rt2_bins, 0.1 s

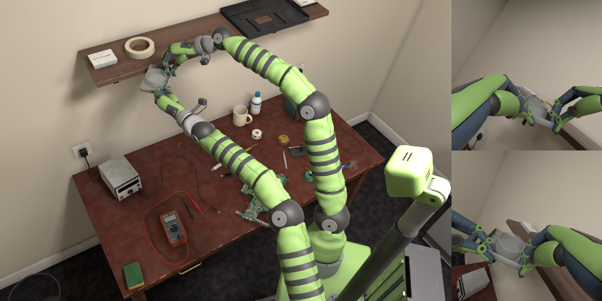R 729 -533 1449, 35 -1 -94, 94 1 35, 0, tips 15 33 146, 24 47 144, 6 48 144. L 723 -450 1437, 41 -88 -24, -88 -32 -35, 0, tips 16 -35 146, 15 -49 143, 7 -35 78. Camera 308 523 2363, 12 -63 -77, -97 -25 5

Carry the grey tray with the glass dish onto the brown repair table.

0 127 129 127 129 128 128 255 128 128 128 128 128 128 128 128 128 127 129 127 129 129 128 255 128 128 128 128 128 128 128 128 128
